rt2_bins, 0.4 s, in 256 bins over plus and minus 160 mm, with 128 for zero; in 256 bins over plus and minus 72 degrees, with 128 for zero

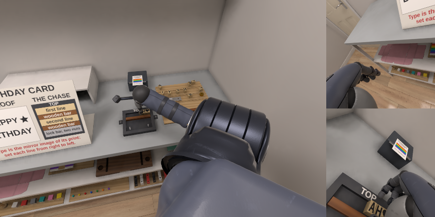R 458 -476 52, 1 1 -100, 65 -76 0, 21, tips 15 22 124, 15 72 125, 7 43 73, -10 41 65, -21 40 59. L 611 228 99, 0 0 -100, -100 0 0, 96, tips 15 12 123, 21 -106 124, 4 -106 125, -13 -107 122, -28 -104 102. Base. Head -60 48. Camera 89 -68 654, 33 -58 -75, -87 -50 0

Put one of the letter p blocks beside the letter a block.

0 115 81 164 128 128 140 199 128 128 128 128 128 128 128 128 128 128 127 129 128 128 129 128 128 128 128 128 128 0 128 128 128 128 128 128 128 128 128 128 128 128 128 128 128 128 128 128 128 128
